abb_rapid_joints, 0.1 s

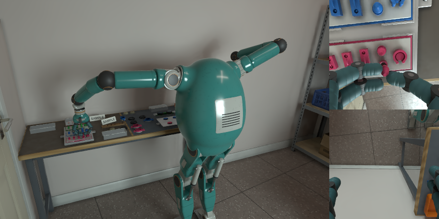R joints 72 127 -71 137 105 -69 -62, 251 -422 221, 0 -1 -100, 0 100 -1, 126, tips 0 -75 146, 12 74 147, -12 74 147. L joints 1 97 -27 73 -70 57 -126, 277 688 40, 1 -1 -100, -21 -98 0, 4, tips 0 12 129, 12 -10 130, -12 -8 130. Torso joints 471. Base. Camera -1058 795 722, 83 -41 -38, -44 -90 1
T_ROB_R: MoveAbsJ [71.9,126.8,-70.6,137.2,105.1,-69.2,-61.6], vmax, fine, tool0;
T_ROB_R: g_MoveTo 126.1;
T_ROB_R: Set_thumb [0.0,-74.9,145.6];
T_ROB_R: Set_index [11.5,73.7,146.7];
T_ROB_R: Set_middle [-11.5,73.7,146.7];
T_ROB_L: MoveAbsJ [1.3,96.9,-26.6,73.4,-69.7,57.0,-125.6], vmax, fine, tool0;
T_ROB_L: g_MoveTo 3.6;
T_ROB_L: Set_thumb [0.0,11.6,129.3];
T_ROB_L: Set_index [11.5,-10.3,130.5];
T_ROB_L: Set_middle [-11.5,-7.9,129.6];
Set_torso [470.6];
Set_base [0.0,0.0,0.0];

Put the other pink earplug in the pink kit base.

T_ROB_R: Set_index [11.5,73.6,146.8];
T_ROB_R: Set_middle [-11.5,73.6,146.8];
T_ROB_L: MoveAbsJ [1.5,96.5,-26.7,73.3,-70.1,57.0,-126.1], vmax, fine, tool0;
T_ROB_L: g_MoveTo 1.4;
T_ROB_L: Set_thumb [0.0,10.5,128.8];
T_ROB_L: Set_index [11.5,-8.8,129.8];
T_ROB_L: Set_middle [-11.5,-8.2,129.5];
Set_base [0.0,0.1,0.0];
